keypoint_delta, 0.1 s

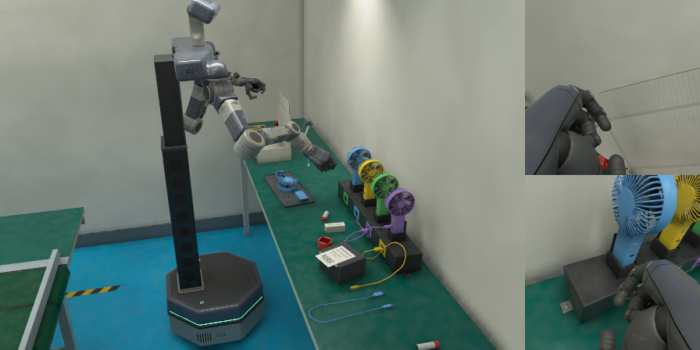R 244 908 1957, 28 91 32, 79 -3 -62, 16, tips 17 25 106, 17 68 108, 7 43 74, -10 40 66, -22 39 59. L -41 746 2536, 46 88 -7, -78 37 -51, 17, tips 17 -25 106, 17 -70 108, 6 -44 74, -10 -40 66, -22 -39 59. Base. Camera 1051, -2 43 90, 100 4 0

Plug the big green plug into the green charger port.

R510510553480499506493500510t500500500m500500500r500500500l500500500 L500500500497502498504498502t500500500i500500500m500500500r500500499l500500500 B500500500
